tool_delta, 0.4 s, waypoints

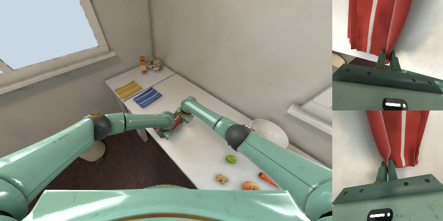R 106 660 420, -9 99 10, -66 -13 74, 6. L -17 660 315, -9 99 11, 65 14 -75, 13. Base. Head 0 52. Camera 681, 0 79 62, 100 0 0

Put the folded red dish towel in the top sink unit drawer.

R499506452501500502499 L500493452500500501493
